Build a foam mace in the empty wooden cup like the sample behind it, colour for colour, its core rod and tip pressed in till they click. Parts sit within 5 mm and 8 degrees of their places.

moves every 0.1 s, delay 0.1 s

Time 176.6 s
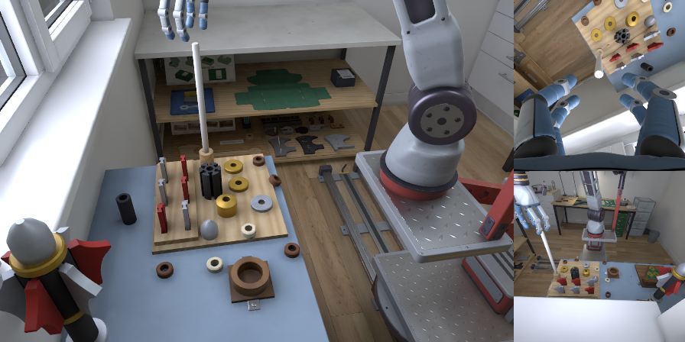C539 R460567467500600501463501407066t518459647i518541647m482541647r482459647e549499437

R499520501t500507500i500493500m500493500r500507500
R499531501t500510500i500490500m500490500r500510500
R500536501t500511500i500489500m500489500r500511500
R500539500t500511500i500488500m500488500r500512500
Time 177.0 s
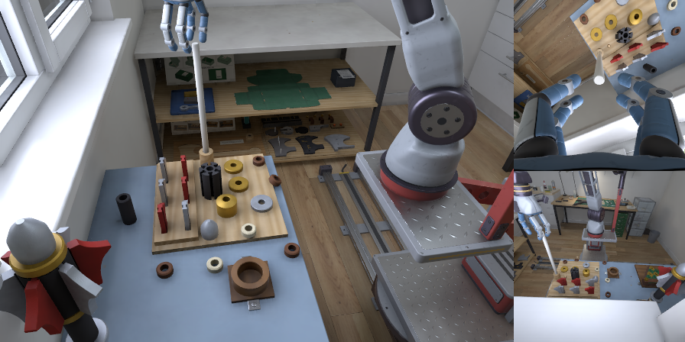C539 R460574467500600501463501407053t518466647i518535647m482535647r482465647e548499438

R500538500t500511500i500488500m500488500r500512500
R500535500t500511500i500488500m500488500r500512500
R500530500t500511500i500488500m500488500r500512500
R500522500t500506500i500495500m500495500r500505500
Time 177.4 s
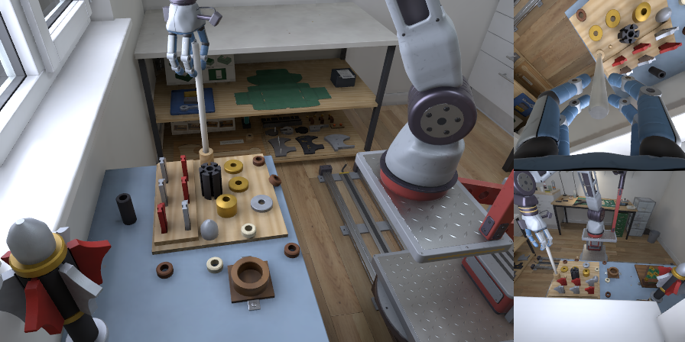C539 R460592467500600501463501407021t518482647i518519647m482519647r482481647e545501439

R500514500t500504500i500495500m500495500r500505500
R500506500t500506497i500491497m500492497r500508497
Rt500512494i500482492m500484492r500516492
Rt500517492i500476488m500479489r500521489
